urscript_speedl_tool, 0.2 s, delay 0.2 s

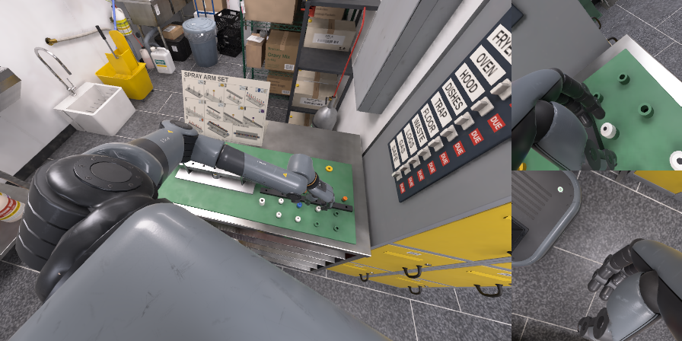R 272 917 -273, -40 62 -67, 31 78 54, 32, tips 17 23 124, 26 71 125, 6 71 124, -15 71 121. L 230 667 275, -1 100 1, -98 -1 21, 39, tips 17 -19 124, 26 -74 125, 6 -75 125, -13 -40 67. Base. Head 31 57. Camera 1619, 0 84 54, 100 0 0

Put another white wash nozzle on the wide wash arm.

speedl(in_tool([0.000, 0.000, 0.000, 0.00, 0.00, 0.00]), a=5) # right
rq_move(172) # right
set_thumb([0.000, 0.000, 0.000]) # right
set_index([0.000, 0.000, 0.000]) # right
set_middle([0.000, 0.000, 0.000]) # right
set_ring([0.000, 0.000, 0.000]) # right
speedl(in_tool([-0.003, -0.017, 0.002, 0.02, 0.00, 0.05]), a=5) # left
rq_move(152) # left
set_thumb([0.000, 0.000, 0.000]) # left
set_index([0.000, 0.000, 0.000]) # left
set_middle([0.000, 0.000, 0.000]) # left
set_ring([0.000, 0.000, 0.000]) # left
set_base([0.000, 0.000, 0.00])
set_head([0.00, 0.00])
